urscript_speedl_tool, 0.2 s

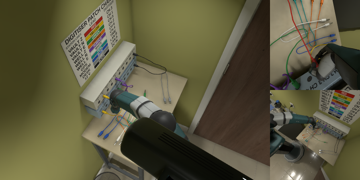R -152 1029 628, -7 59 80, -29 76 -58, 1, tips 19 34 106, 19 57 108, 6 45 63. Base. Camera 2004, -3 82 57, 100 4 0

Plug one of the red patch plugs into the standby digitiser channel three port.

speedl(in_tool([0.006, 0.015, 0.018, 0.03, -0.03, 0.00]), a=5)
rq_move(255)
set_thumb([0.000, 0.000, 0.000])
set_index([0.000, 0.000, 0.000])
set_middle([0.000, 0.000, 0.000])
set_base([0.000, 0.000, 0.00])
